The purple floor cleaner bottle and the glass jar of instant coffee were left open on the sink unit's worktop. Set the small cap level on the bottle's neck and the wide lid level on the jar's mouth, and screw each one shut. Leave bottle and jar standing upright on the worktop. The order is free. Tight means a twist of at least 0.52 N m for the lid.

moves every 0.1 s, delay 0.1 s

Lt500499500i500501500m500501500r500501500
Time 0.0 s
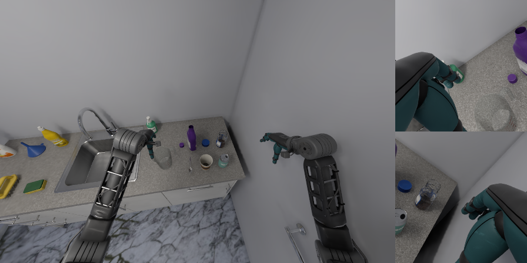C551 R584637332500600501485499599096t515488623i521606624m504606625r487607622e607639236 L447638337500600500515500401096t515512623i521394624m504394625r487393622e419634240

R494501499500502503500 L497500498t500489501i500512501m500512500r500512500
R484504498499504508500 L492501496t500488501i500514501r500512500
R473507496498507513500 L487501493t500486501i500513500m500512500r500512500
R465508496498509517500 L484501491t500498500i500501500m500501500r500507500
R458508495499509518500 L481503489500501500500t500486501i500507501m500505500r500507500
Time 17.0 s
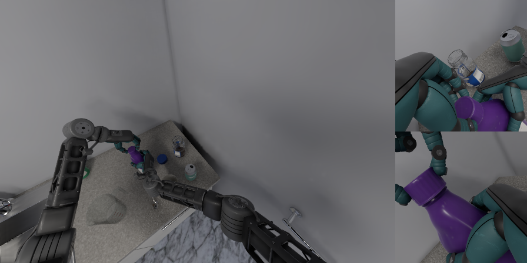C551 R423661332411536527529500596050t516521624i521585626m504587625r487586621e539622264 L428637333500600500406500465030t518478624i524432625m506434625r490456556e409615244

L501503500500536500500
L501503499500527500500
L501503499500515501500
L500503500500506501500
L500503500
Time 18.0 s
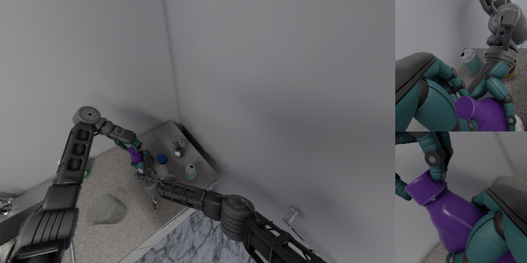C551 R423661332411536527529501596050t516521624i521585626m504587625r487586621e539622264 L428637333500600500400500505033t518479625i524430625m506432625r490456556e412607252

R501505499 L499502498500496500500t500505500i500496500m500496500
L500501499500483500500t498509499i499490500m500489500r500502504
R501505500 L500500499500469500500t498505499m500492500r500503506
L500500498500457500500t498501500i500497500r500503507
R501505500 L501500499500450500500i500501500r500501505e496533466
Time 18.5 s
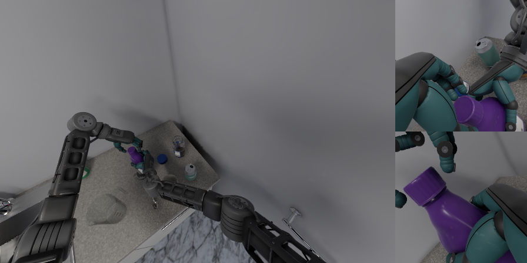C551 R423662332411536527528500596050t516521624i522585626m504587625r487586621e539622264 L428637333499600500407499463050t516487624i524420625m506422625r490460562e408616243

L501500500500447500500t499498500r500500504
L501500500501447499500m501500500
Rt499540485m501485498r502491500 L501499500501447499500t500499500
L501500500500447499500r500500501e516519488
L502501501500447500500
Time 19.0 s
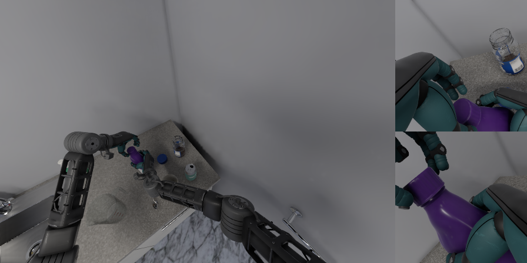C551 R423662332411536527528500596049t516521624i522585626m505587625r489586621e539622264 L428637333500600500481500402047t515484624i524422625m507422625r490460566e412629230

L501501501500447500500
L500500501500447500500
L500500500500447500500
R501505500 L500501500500451500500
L501501500499459501500
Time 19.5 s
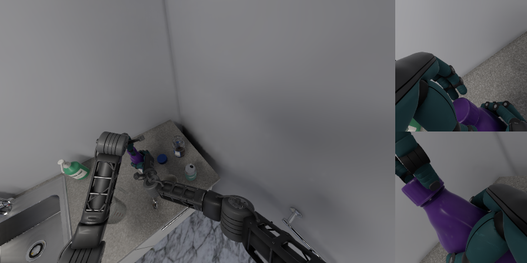C551 R423662332411536527529500596049t516521624i522584626m505586625r489586621e539622264 L428637333501600501571500429047t515484624i524422625m507422625r490460566e427632237

L501501500499476501500
hold
L500500499499499500500
hold
hold
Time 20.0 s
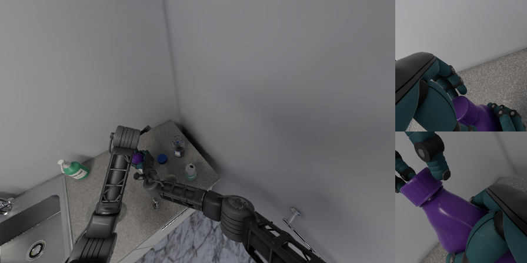C551 R423662332411536527529500596049t516521624i523584626m505586625r489586621e539622264 L428637333500600500584500446047t515484624i524422625m507422625r490460566e431631241

hold
Rt500540485r500491500
L500501499
hold
L500501499
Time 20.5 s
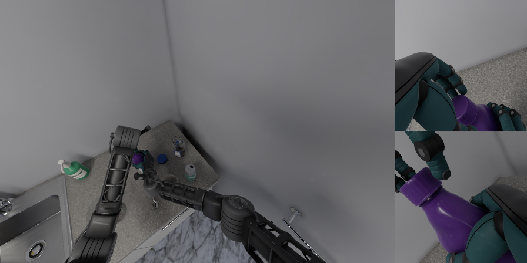C551 R423662332411536527528500596049t516521624i523584626m505586625r489586621e539622264 L428637333500600500584500446047t515484624i524422625m507422625r490460566e431631241

hold
hold
L497501499t500495500i500505500
L494501498500499500500
Rt501540485 L495500498500500500500i500505500
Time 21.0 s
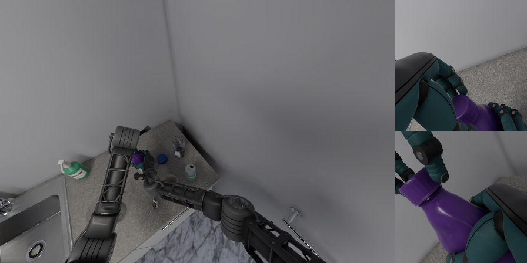C551 R423662332411536527528500596049t516521624i523584626m505586625r489586621e539622264 L427637333500600500585500447042t515481624i524426625m507422625r490460566e431631240

Lt500497500i500504500
Lt500497500i500499500
L500500500500499500500t500497500i500499500
L500500500500500500500t500497500
L500501499500502500500t500496500
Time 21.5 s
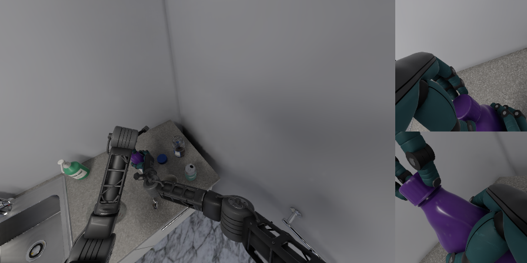C551 R423662332411536527528500596049t516521624i523584626m505586625r489585621e539622264 L427637333500600500584500446038t515477624i524426625m507422625r490460566e430631240

L500503499500505500500t499500500
L500505499500510500500t501487497i499508499m499507499r500500499
L500505499500517500500t502476493i498514497m499513497r500500497
L500503499500524500500t501479494i499512498m500510498
L501503499499533500500t501476492i498515497m500510497r500500497
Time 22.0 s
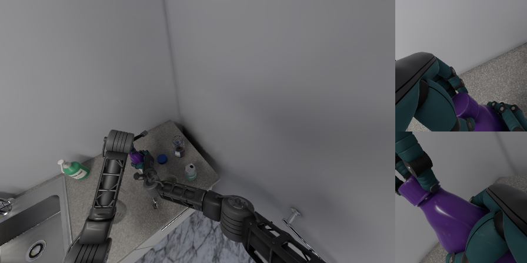C551 R423662332411537527529500596049t516521624i522584626m505586625r489585621e539622264 L427638333500600500568500427032t516474624i524427625m506426625r490460564e426633236

L501503499499540500500t502472490i498517496m500512496r500500497e473499482
L500503498500543500500t503468487i498519495m500514495
L500503498500544500500t504464485i498521494m500516494r500500497
L500503498500544500500t504461482i498523493m499519493
L500503498499544500500r500499497
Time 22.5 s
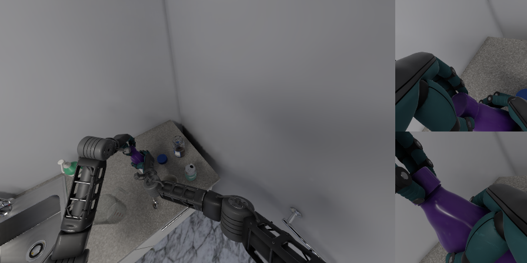C551 R423662332411536527529500596049t516521624i522584626m505586625r489585621e539622264 L427638333499600500497500400031t516473624i524428625m506426624r490459559e413630228

L500503498499545500500
L500503499499545500500t504461481m500517494r500499498
L500503498499544500500
L500503498499544500500e499482523
L500503498499545500500t504460481r500499499
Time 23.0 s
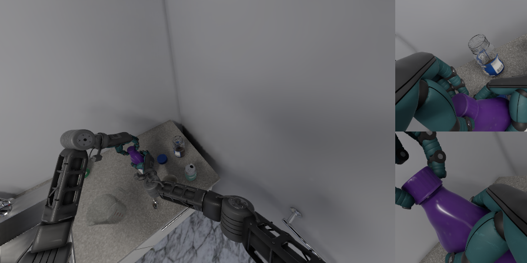C551 R423662331411536527529500596048t517521624i522584626m505585625r489585621e539622264 L427639332500600501424501435030t515474624i525429624m505428624r490458557e407622235

L500503498499543501500
L500502498499536502500
L500502498498527502500
L500502498498516501500t499459480m501513496
L499502498
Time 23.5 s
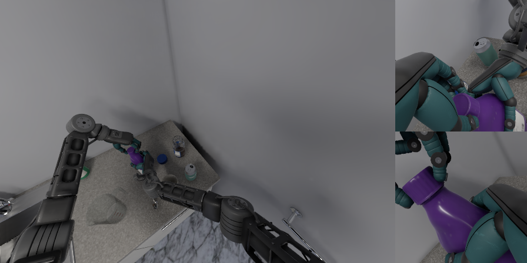C551 R423662331411536528529499596049t517521624i522584626m505585625r489584621e539622263 L427639332501600501401501485030t522474624i524428625m505430623r490457556e409612247

hold
Lt495460480
L499502499500503502500
L499502499500510502500
L499502500499516502500t494460481
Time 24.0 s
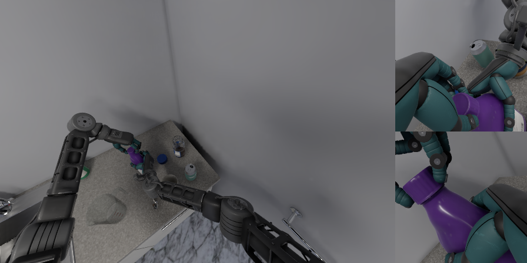C551 R423662331411536528529499596049t517521624i522584626m505585625r489584621e538622263 L427639332501600501400501491029t522473624i524428625m505429623r490457556e409610248

L500502500499513502500
Lt492461481
hold
Lt491461481
Lt496469488i498517496m501510497
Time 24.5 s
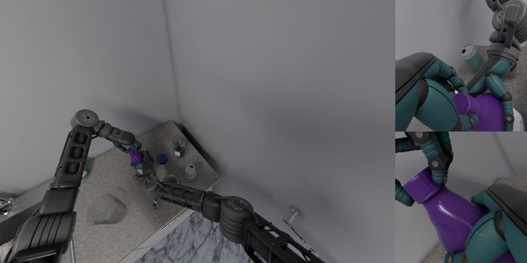C551 R423662331411536528530499595049t518521624i522584626m505585625r488584621e538622263 L427639333501600501400501501029t522473624i524428625m505429623r490457556e410608251

L499501498499500501500t496489497i499506499m501504499
L499500498499497501500t500501500i500499500m500499500
L499499498500495501500t499503500i500497500m500497500
L499498498500492501500t500504499i500495500m500495500
L500498499500482501500t496512500i500492500m501491501r500502504
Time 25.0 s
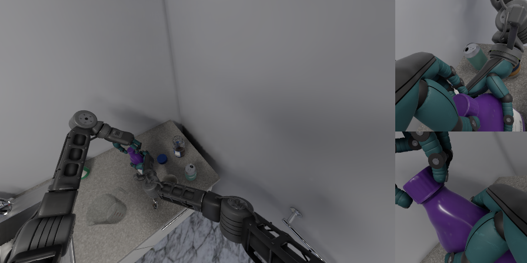C551 R423662331411536527529500596048t518521624i522584626m505585625r488584621e539622263 L427638332501600500400501492037t522476624i524424625m504425624r490457556e409610248

L500498499500470501500t495509500i500496500m502490501r500503506
L500499499500462500500t495505500i500501500m502496501r500502506
L501500500500458499500t496500500m501503500r500500506
L501500500500456499500m500505500
L501500499500457500500
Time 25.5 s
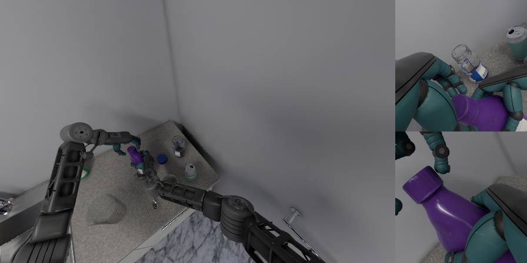C551 R423662332411536527528500596048t518521624i522584626m505585625r488584621e539622264 L427638332500600500429500430048t516485624i524422625m506421625r490460565e406621234

L500500500500460500500r500500501
Rt498540485i497475495 L500500500500466499500e508514489
L501500500501480499500
hold
hold
